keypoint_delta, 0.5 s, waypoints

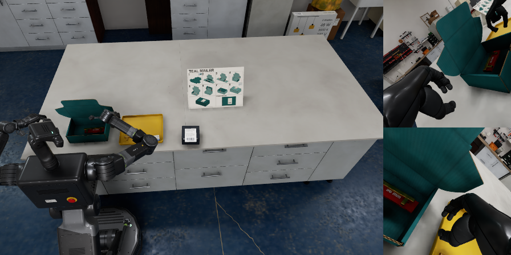R -530 1364 1191, 0 100 2, -7 -2 100, 26, tips 15 26 125, 24 67 126, 6 67 126, -10 40 66, -22 39 59. L -961 1313 1142, 25 90 34, -53 43 -73, 24, tips 15 -27 124, 24 -66 125, 6 -66 125, -10 -40 66, -21 -39 60. Base. Camera 1466, 0 76 65, 100 0 0

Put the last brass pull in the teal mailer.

R634542478502493474502503473t500500500i500500500m500500500r500500500l500500500 L501500500497502497502498503t500500500i501499501m500500500r500500500l500500500 B500500500
